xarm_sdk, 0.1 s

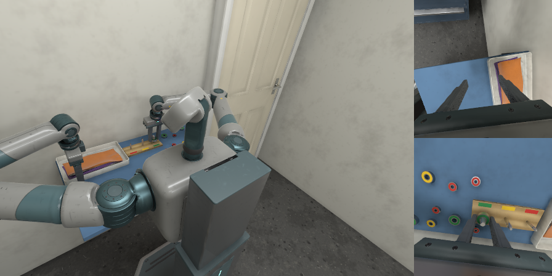R 610 -149 843, 17 0 -99, 0 100 0, 38. L 461 285 912, 17 0 -98, 98 1 17, 90. Base. Camera -339 334 1620, 59 -57 -57, -62 -77 14
right.set_servo_cartesian([609.5, -149.3, 843.1, -179.8, 9.7, -179.7])
right.set_gripper_position(255)
left.set_servo_cartesian([460.8, 284.7, 911.6, 170.1, 0.1, 90.3])
left.set_gripper_position(599)
base.move(0.0, 0.0, 0.0)

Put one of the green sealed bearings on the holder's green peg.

right.set_servo_cartesian([610.9, -149.7, 833.7, -179.9, 10.0, -179.7])
right.set_gripper_position(219)
left.set_servo_cartesian([461.0, 284.6, 911.5, 170.1, 0.1, 90.3])
base.move(-0.1, 0.1, 0.0)
